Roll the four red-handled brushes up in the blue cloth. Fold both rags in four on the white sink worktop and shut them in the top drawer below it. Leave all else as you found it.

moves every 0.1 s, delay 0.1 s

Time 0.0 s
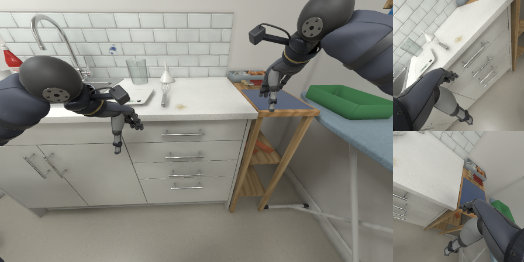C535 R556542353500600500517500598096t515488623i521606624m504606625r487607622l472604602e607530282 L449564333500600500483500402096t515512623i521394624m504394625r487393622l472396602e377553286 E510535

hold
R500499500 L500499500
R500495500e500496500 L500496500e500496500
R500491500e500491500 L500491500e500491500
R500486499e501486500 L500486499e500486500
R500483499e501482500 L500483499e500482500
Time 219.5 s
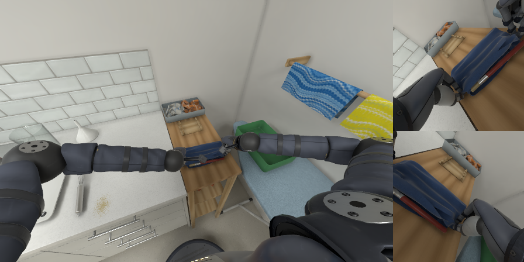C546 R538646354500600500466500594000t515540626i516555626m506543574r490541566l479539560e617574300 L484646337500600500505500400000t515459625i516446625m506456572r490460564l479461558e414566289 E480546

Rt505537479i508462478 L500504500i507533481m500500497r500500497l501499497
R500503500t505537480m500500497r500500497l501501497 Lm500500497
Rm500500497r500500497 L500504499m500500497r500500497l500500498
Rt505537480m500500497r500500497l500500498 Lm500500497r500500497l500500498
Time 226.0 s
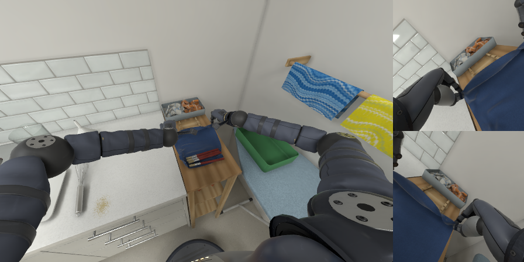C546 R523635395485595528455468584000t514541625i516553626m507545563r490543556l478542551e603582311 L469635376493595531520532407000t514459625i516446625m507455563r490457556l478458551e419565291 E480546

R496514513498500498500 L494515512498500499500
R497514511497500498500 L496515510496500499500
R497514509497500498500 L496513509496500499500
R497512508497500498500 L497512508496500499500
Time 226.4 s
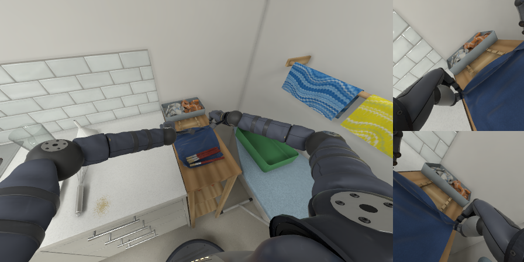C546 R522641399487596525455472585000t514541625i516553626m507545563r490543556l478542551e598583314 L467641380494596528520528406000t514459625i516446625m507455563r490457556l478458551e422567291 E480546

R498510506497500499500 L498510506
R499505504 L499505503499500500500
hold
hold
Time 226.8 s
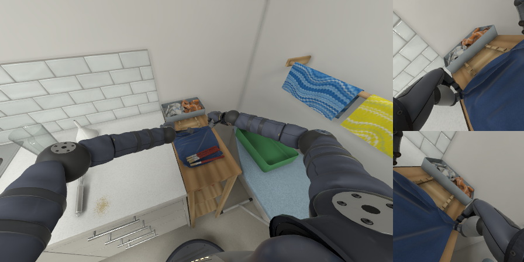C546 R521644402489597522454476586000t514541625i516553626m507545563r490543556l478542551e594584316 L466644382495597524520525405000t514459625i516446625m507455563r490457556l478458551e424570291 E480546

hold
hold
Rt504530485i506470484m500500501r500500501l501499501 Lt504470485i505527485m500500501r500500501l500500501
Rt502510494i502489494m500499506r500497503l501498503 Lt502490495i502509495m500501505r500503503l501502503
Rt501490499i499511500r500498506l501497506 Lt501510499i499491499m500501509r500503506l501502505
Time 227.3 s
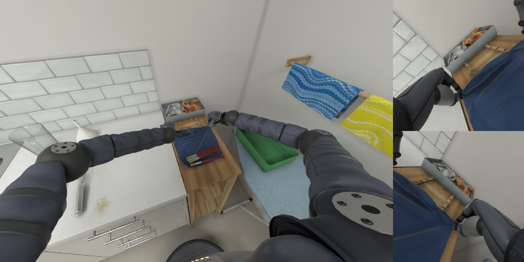C546 R521644402489597522454475586000t514541625i516553626m507545563r490543556l478542551e594584316 L466644382495597524520525405000t515459625i517446625m507455563r490457556l478458551e424570291 E480546

Rt501485500i499514499m500499508r500499508l500499505 Lt500515500i498487500m500501505r500501505l500501504
Rt501484501i499516500m500500503r500500506l500499503 Lt500517500i498485501m500500502r500500504l500501502
Rt500492501i499508500m500500502r500500504l500500502 Lt500509500i499492501m500500502l500500502
Ri500502500m500500502 Lt500502500i500498500r500500502
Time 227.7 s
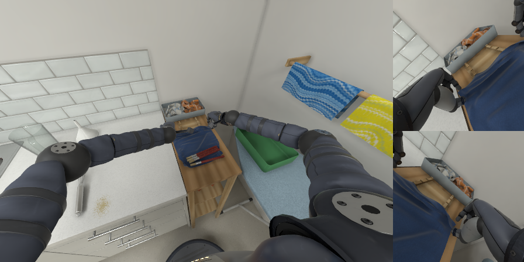C546 R521644402489597522454475586012t515528624i516566625m507543571r490540564l478539557e594584316 L466644382495597524520525405012t515472624i515434625m507456571r490459562l478460556e424570292 E480546

Rt500501500i500499500l500500502 Li500501500r500500502l500500502
Rm500500502 Lm499500502r500500502
Lr500500502l500500502
Rl501500501 Ll501500501
Lm500500501
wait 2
